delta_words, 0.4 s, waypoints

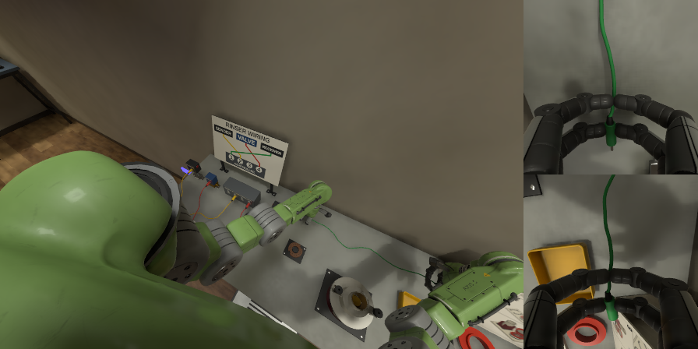R 630 762 68, 0 100 -1, 57 1 82, 0, tips 19 -7 129, 18 6 130, -18 10 129, -18 -13 130. L 234 860 370, 1 100 0, -60 1 -80, 0, tips 18 9 130, 18 -5 131, -18 -11 130, -18 12 129. Base. Camera 879, 0 80 60, 100 0 0

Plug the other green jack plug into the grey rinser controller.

R left 15 up 25 near 5 tipaway 0t500508495i500486491m500488493r500513493 L left 20 up 90 tipaway 0 open 1t500490494i500514491m500513492r500487493 B500500500
